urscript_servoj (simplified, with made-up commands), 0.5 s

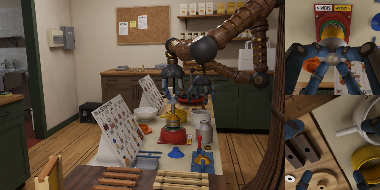R joints 50 -15 -26 126 -7 -112 -49, 399 -350 920, -1 0 -100, 93 36 -1, 148, tips 0 -84 179, 84 0 179, 0 84 179, -83 0 179. L joints 45 60 -99 115 59 -95 28, 553 102 1034, 0 0 -100, -72 69 0, 30, tips 0 25 178, 24 0 178, 0 -25 178, -26 0 178. Torso joints 553. Base. Camera 382 1612 1337, 22 -96 -19, -98 -22 -3
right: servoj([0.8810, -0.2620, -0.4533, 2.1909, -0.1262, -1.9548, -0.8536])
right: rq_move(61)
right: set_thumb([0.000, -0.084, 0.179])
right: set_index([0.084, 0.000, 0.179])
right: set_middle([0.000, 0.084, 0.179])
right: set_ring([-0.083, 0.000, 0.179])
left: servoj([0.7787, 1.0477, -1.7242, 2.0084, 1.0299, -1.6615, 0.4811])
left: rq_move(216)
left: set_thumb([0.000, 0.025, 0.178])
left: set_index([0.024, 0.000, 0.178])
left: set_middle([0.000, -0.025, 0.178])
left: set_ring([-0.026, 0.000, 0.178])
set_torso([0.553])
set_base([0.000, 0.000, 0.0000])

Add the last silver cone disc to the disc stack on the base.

right: set_ring([-0.084, 0.000, 0.179])
left: servoj([0.7898, 1.0334, -1.7462, 1.9964, 1.0063, -1.6416, 0.4685])
left: rq_move(235)
left: set_thumb([0.000, 0.021, 0.177])
left: set_index([0.021, 0.000, 0.177])
left: set_middle([0.000, -0.021, 0.177])
left: set_ring([-0.024, 0.000, 0.177])
set_base([0.000, 0.000, 0.0003])
